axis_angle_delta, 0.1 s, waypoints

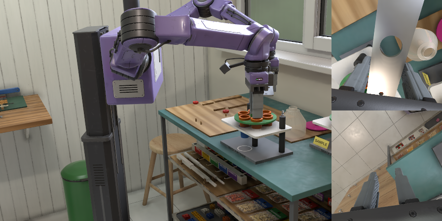R 455 -355 266, 0 -1 -100, -6 100 -1, 32. L 549 126 208, -1 0 -100, 99 -12 -1, 57. Base. Camera 324 -1486 634, -11 95 -30, 99 10 -7

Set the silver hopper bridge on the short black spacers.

right position: 0.0 0.0 0.0; rotation: 0.40 -0.89 -0.23 0.4
left position: 0.0 -4.7 0.5; rotation: 0.01 -0.03 1.00 11.5; gripper: 4.7
base: 0.0 0.0 0.0
